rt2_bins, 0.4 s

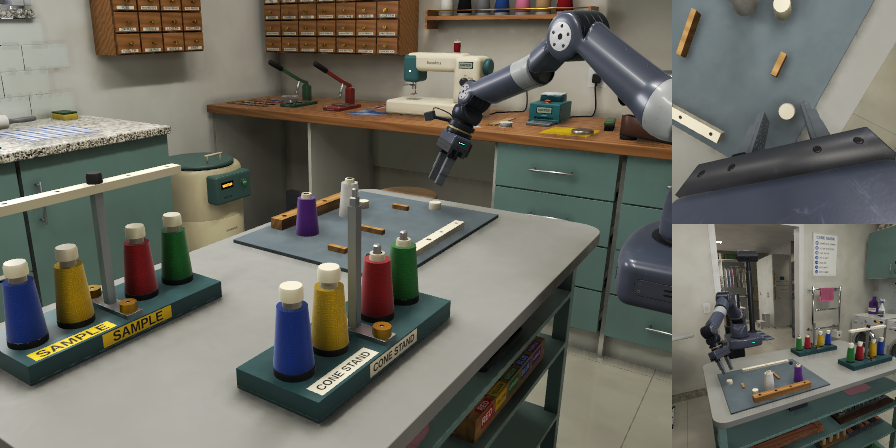R 690 -215 891, 29 28 -91, 68 -73 0, 48. Base. Camera -32 1207 1274, 56 -77 -31, -81 -59 -1

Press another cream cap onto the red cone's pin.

0 128 128 103 128 128 128 143 128 128 128
